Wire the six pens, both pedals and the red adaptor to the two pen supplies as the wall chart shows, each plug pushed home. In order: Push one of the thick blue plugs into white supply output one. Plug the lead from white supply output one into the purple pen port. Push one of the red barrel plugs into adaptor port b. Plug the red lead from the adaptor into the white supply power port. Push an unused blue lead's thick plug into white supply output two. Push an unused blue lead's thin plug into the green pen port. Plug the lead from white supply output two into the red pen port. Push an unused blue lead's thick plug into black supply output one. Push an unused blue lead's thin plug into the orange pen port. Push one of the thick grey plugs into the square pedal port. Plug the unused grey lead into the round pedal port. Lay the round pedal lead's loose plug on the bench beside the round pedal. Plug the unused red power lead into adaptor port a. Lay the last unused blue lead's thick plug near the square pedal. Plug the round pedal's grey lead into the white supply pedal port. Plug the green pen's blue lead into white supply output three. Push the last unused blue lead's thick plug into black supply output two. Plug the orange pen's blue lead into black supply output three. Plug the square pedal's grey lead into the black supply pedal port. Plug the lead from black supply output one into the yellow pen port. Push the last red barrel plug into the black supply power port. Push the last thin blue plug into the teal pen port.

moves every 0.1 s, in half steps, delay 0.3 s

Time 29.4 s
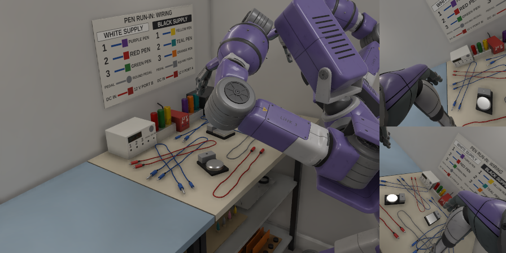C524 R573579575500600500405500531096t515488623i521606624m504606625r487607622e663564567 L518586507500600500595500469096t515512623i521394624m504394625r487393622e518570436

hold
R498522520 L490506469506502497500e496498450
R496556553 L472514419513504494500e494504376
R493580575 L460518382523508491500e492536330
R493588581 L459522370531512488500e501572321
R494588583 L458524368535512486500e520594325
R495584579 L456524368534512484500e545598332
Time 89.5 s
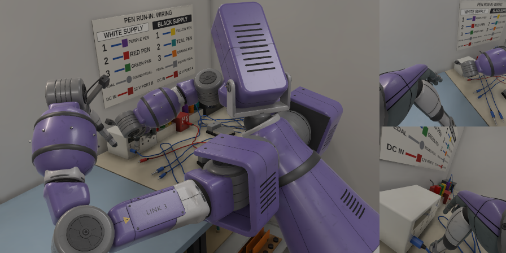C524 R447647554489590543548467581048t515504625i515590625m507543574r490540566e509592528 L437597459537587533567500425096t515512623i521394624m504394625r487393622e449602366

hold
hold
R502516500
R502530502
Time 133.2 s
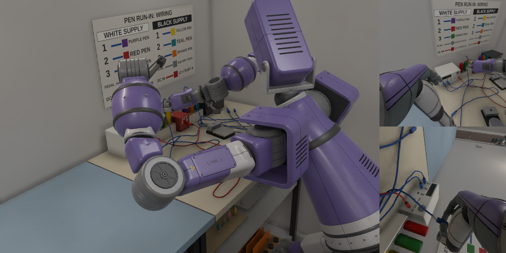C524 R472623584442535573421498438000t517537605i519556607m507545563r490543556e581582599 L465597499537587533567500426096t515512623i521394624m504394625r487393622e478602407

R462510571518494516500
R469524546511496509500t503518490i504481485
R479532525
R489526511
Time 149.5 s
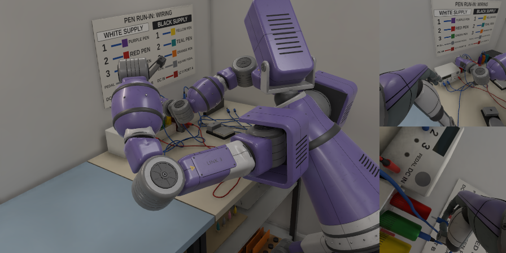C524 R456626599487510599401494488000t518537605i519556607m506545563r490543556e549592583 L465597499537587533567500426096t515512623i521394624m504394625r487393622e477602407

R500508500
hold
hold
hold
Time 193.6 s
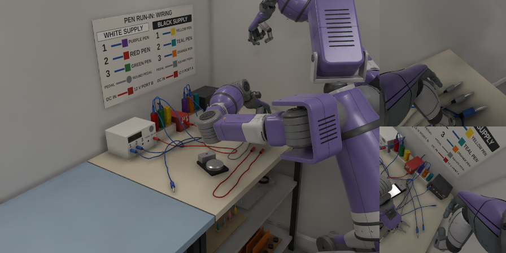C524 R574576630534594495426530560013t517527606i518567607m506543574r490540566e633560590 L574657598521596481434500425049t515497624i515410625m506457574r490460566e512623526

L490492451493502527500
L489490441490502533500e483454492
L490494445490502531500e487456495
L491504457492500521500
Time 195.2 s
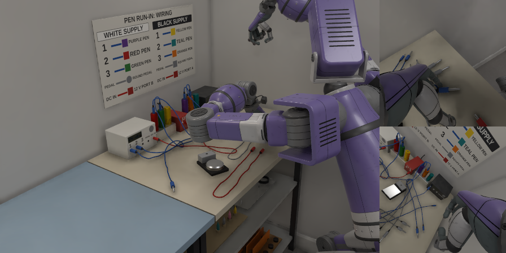C524 R574576630534594495426530560013t517527606i518567607m506543574r490540566e633560590 L564660577496596473436477427049t515497624i515410625m506457574r490460566e503617515

L502474502
L523478527e516482534
L544488549
L553496560
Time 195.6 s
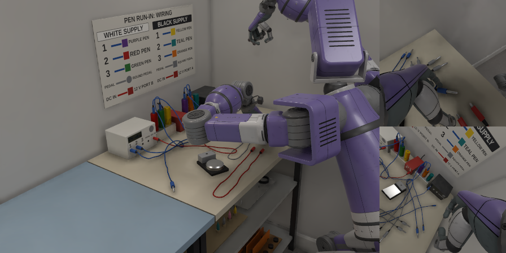C524 R574576630535594495426530560013t517527606i518567607m506543574r490540566e633560590 L561657575496596473436477427049t515497624i515410625m506457574r490460566e502616513

L551500556
L540506546
L528514533
L516520518
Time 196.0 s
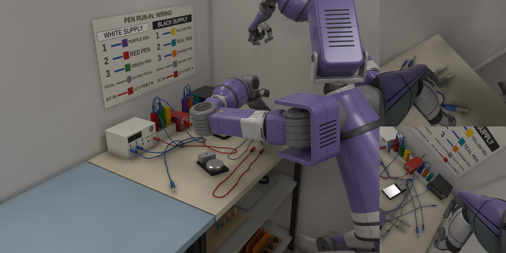C524 R574576630535594495426530560013t517527606i518567607m506543574r490540566e633560590 L571655586496596473436476427049t515497624i515410625m506457574r490460566e509614526

L507522505
L495514495
L488506487
L486500484
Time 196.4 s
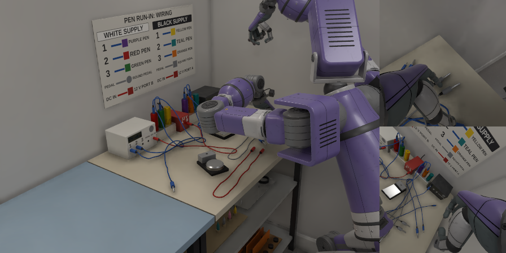C524 R574576630535594495426530560013t517527606i518567607m506543574r490540566e633560590 L575659590496596473436476427049t515497624i515410625m506457574r490460566e513616530

L486498486
L493486493
L498476500e496480498
L502478502
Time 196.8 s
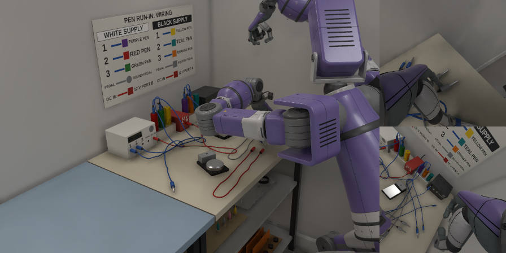C524 R574576630534594495426530560013t517527606i518567607m506543574r490540566e633560590 L572659587496596473436477427049t515497624i515410625m506457574r490460566e511617527

hold
hold
hold
L501500506502504496500t500499499i500503496
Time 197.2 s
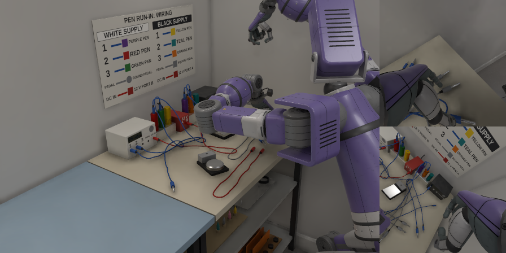C524 R574576630534594495426530560013t517527606i518567607m506543574r490540566e633560590 L572656587496596473436477427049t515497624i515410625m506457574r490460566e511614527

L501502512503508494500t500495494i500508487
L500502514503510490500t501489486i501511483
L500502516503510488500t501489484i501510487
L502502516502512486500t501490488i501510494
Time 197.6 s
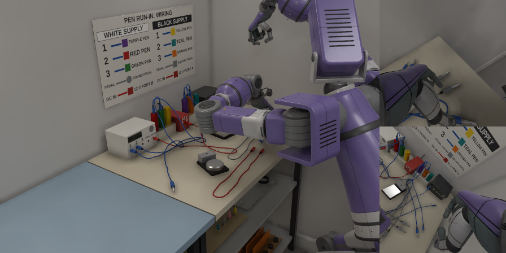C524 R574576630534594495426530560013t517527606i518567607m506543574r490540566e633560590 L572656589497597474433479429044t515495623i515415620m506457574r490460566e511615527

L502502514504512485500t501489495i501510499
L502502514504512485500t501490498i501505500
L502502514502512486500t500497499i501505500
L502502516502512486500
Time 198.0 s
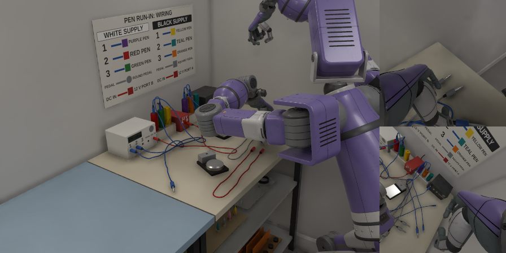C524 R574576630534594495426530560013t517527606i518567607m506543574r490540566e633560590 L573656592504597476426487434023t517480607i517429608m506457574r490460566e512618528

L502502516503512488500t500502500i500502500
L502504514501510490500t500498500
L502502514501508490500t500497500
L501502510501506494500t500499500i500501500
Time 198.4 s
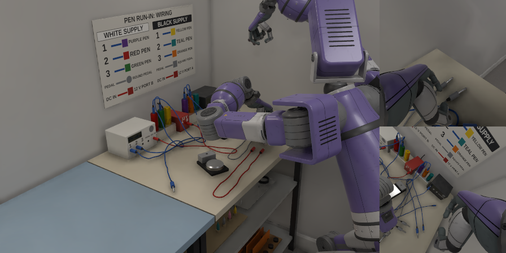C524 R574576630534594495426530560013t517527606i518567607m506543574r490540566e633560590 L573657595512597478420496441017t517477606i518433608m506457574r490460566e514622529

L500500504t500496499i501505498m500500498r500500498
L500500500500500500500t500499500i500501500m500499500r500499500
Lt500499500i499499500m500500501
L502502498t500500501i499497501r500500501
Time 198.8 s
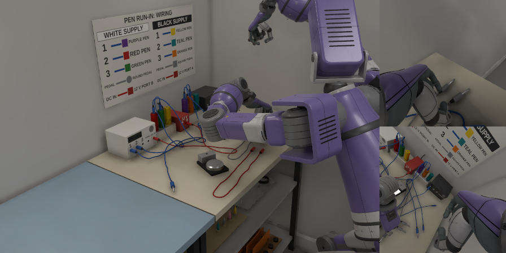C524 R574576630535594495426530560013t517527606i518567607m506543574r490540566e633560590 L574657597516596477417500444013t517474606i518435607m506457574r490460566e516623530

L510514485500498500500
L519528472500494500500
L517536470
L512532480500496500500
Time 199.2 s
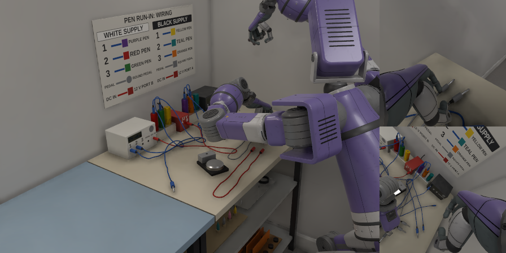C524 R574576630534594495426530560013t517527606i518567607m506543574r490540566e633560590 L575658596516596478417500444013t517473606i517434608m506457575r490460566e515624529

L507526489
L505522495
L504518496e500502498
L502514498
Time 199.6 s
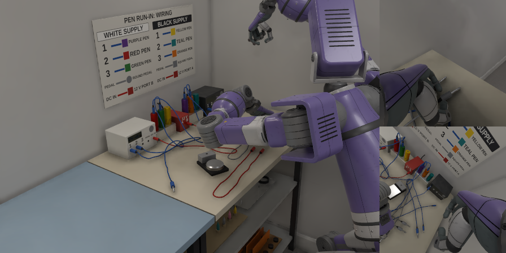C524 R574576630534594495426530560013t517527606i518567607m506543574r490540566e633560590 L577664591516596478419500441013t517473607i517433608m506457575r490460566e513628526

L500506500
hold
hold
Lt500497500i500503500
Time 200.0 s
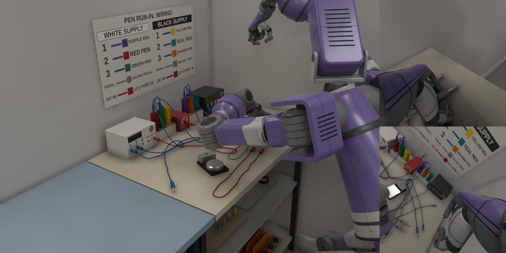C524 R574576629534594496426530560013t517527606i518567607m506543574r490540566e633560590 L578667591516596478419500441012t517472606i517433608m506457575r490460566e513628525

Lt500495500i501505500
L500502500
Li501505500
Li500505500
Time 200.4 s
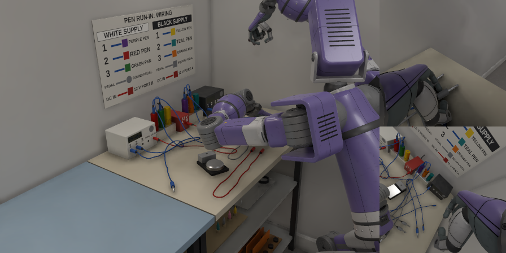C524 R574576630535594495426530560013t517527606i518567607m506543574r490540566e633560590 L578667591516596478419500441010t518471606i518436608m506457575r490460566e513628525

Lt500498500i500505500
Lt500497500i501505500
Lt500497499i501504498m500500499
Lt501488494i502512493m500500497r500500497
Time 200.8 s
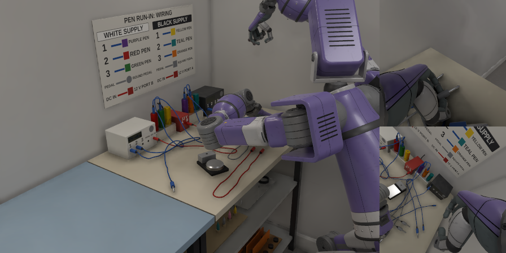C524 R574576630534594495426530560013t517527606i518567607m506543574r490540566e633560590 L578667591516596478419500441004t518468606i518441608m506457575r490460566e513628525

Lt502480488i504519487
L500500500t502480489m500500497r500500497
Lt502485493i503515492m500500497r500500497
Lt501490496i502511495m500500497r500500497
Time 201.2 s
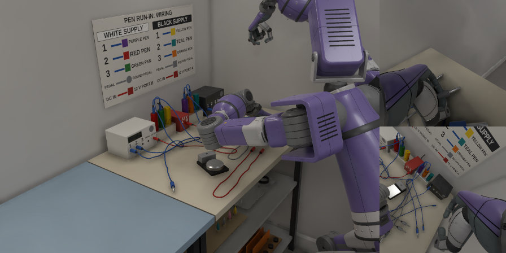C524 R574576630534594495426530560013t517527606i518567607m506543574r490540566e633560590 L578667591516596478419500441001t518466605i519444607m507457572r490460564e513629525

Lt501491496i502510495m500500497r500500497
Lt501490495m500500497r500500497
Lm500500497
L500496500m500500497r500499497
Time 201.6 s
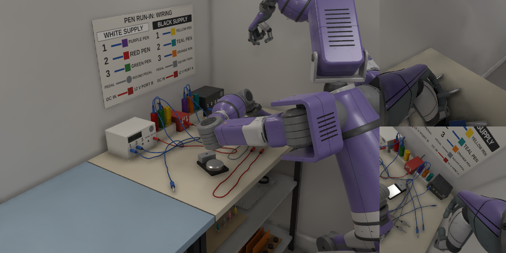C524 R574576630534594495426530560013t517527606i518567607m506543574r490540566e633560590 L578667591516596478419500441001t517466606i518443608m507457569r490460560e513628525

L500486500
L500472500i502511494m500499498
L502458500m500499498r500499499
L490448503507496505500
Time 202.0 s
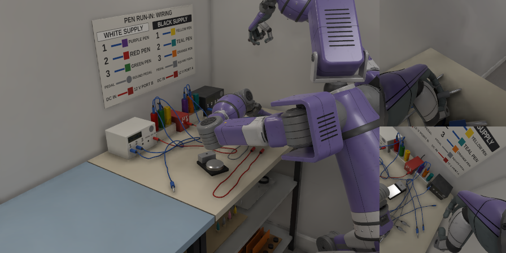C524 R574576630535594495426530560013t517527606i518567607m506543574r490540566e633560590 L578666591516596478419500441001t517466606i519443608m507456565r490459557e513628525

L473444507518490514500
L453446510527484523500
L443454513531482527500r500499500
L441466515532482529500t503488495i500513492m500499500
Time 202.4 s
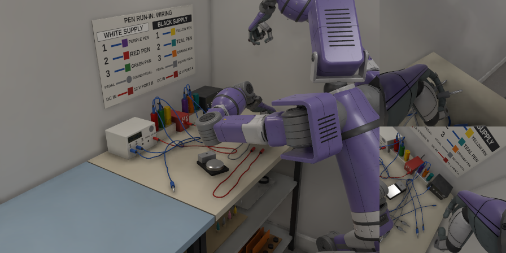C524 R574576630534594495426530560013t517527606i518567607m506543574r490540566e633560590 L575656592513598484421500439001t517465606i521443609m507456563r490458556e511623525

L443474515532482529500t503489495m500499499
L447478514530482531500t503491496i500511493e479470474
L451478512530482531500e481468476
L451478512528482533500e486476482
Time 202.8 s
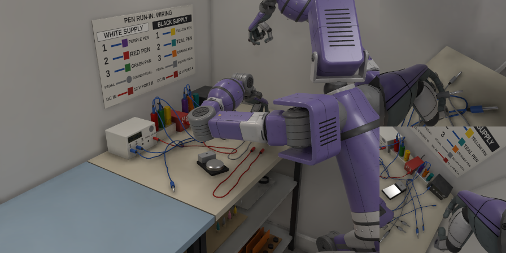C524 R574576630534594495426530560013t517527606i518567607m506543574r490540566e633560590 L563648595493600506430500429001t517465606i521443609m507455563r490457556e505616518

L451480514528482533500
L453482514526482535500t503489495i500512492
L453482516525482537500t503490496i499511493
L453484516522482536500t503488494i502513492m500500501
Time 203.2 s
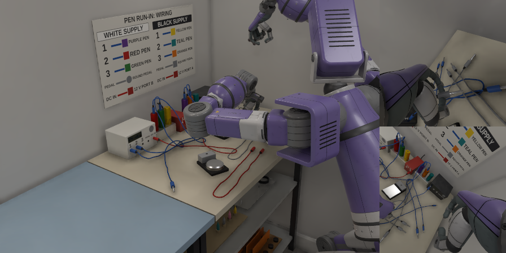C524 R574576630535594495426530560013t517527606i518567607m506543574r490540566e633560590 L551644599469592524440500420001t517465606i522443609m507455562r490457556e502611514

L452484516523482538500t502489495i503512493
L450484516521482538500t502487493i503513492
L448486518521482538500t502489495i503512493
L442490523519482538500e507496511
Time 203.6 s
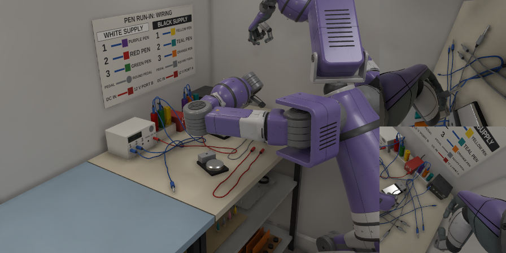C524 R574576630535594495426530560013t517527606i518567607m506543574r490540566e633560590 L540640602443576532451500413002t518466606i518443608m507455563r490457556e502610514

L437494526517480540500t502487494i503514492e508498513
L437502528514482537500i503513492m500500499e508506513
L439518529512486533500e507518511
L453528526509492521500t502485492i504515490e507520507
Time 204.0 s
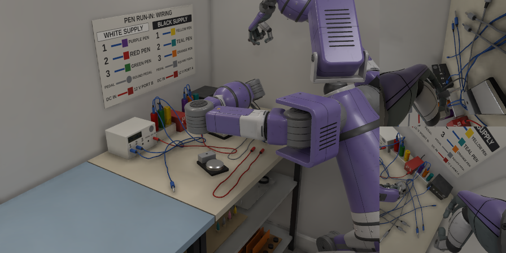C524 R574576630534594496426530560013t517527606i518567607m506543574r490540566e633560590 L527636607421553532463500407002t518466606i518443608m507455563r490457556e503609517

L470532516503496512500t502483490i504517488
L487526508t502483491i504517489
L494514503500500500500t502488494i503513492r500499499
Lt501491496i502511494
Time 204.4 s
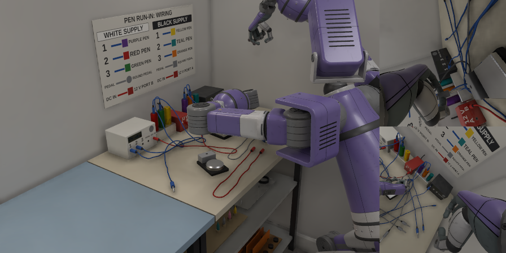C524 R574576630534594496426530560013t517527606i518567607m506543574r490540566e633560590 L517640611411537528470500405001t518465605i518443608m507455562r490457556e504613518

hold
hold
L500504500
L500506500498500498500
L498508500496500498500
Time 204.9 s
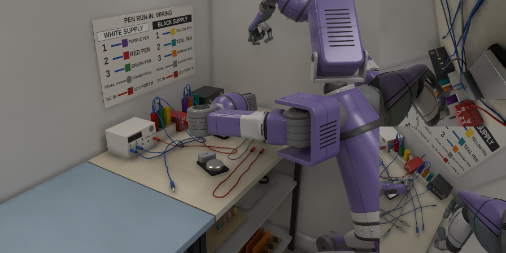C524 R574576630534594495426530560013t517527606i518567607m506543574r490540566e633560590 L516642612411537528470500405002t518466606i518443608m507455562r490456555e504614518

L500508500496500498500
L500508500
L500510500
L500510500
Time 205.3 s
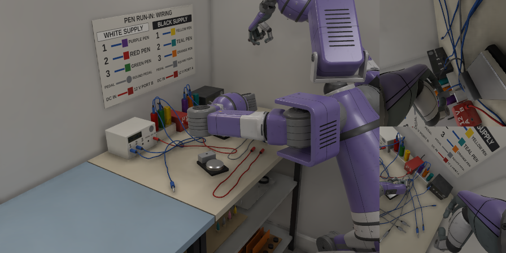C524 R574576630534594495426530560013t517527606i518567607m506543574r490540566e633560590 L516644612412538527470498405002t518466606i518443608m507455562r490456555e504614518

L500510500
L500508500
L500508500
L500506500
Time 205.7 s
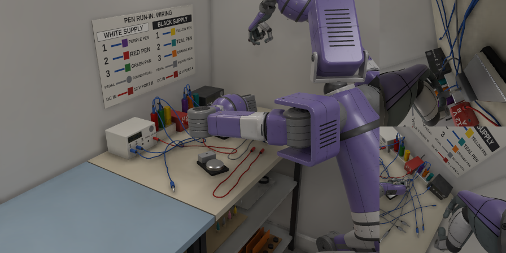C524 R574576630534594495426530560013t517527606i518567607m506543574r490540566e633560590 L516646612412538527470498405002t518466606i518443608m507455562r490456555e504615518

hold
hold
hold
hold
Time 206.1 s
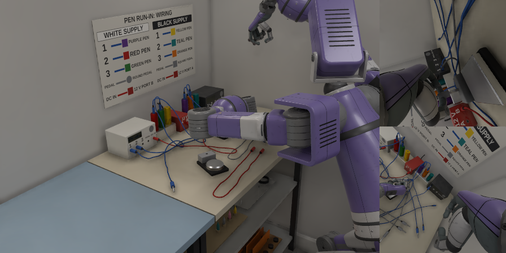C524 R574576630535594495426530560013t517527606i518567607m506543574r490540566e633560590 L516647612412538527470498405002t518466606i518443608m507455562r490456555e505616518

hold
L500502500
L500504500
L500508500
L500510500
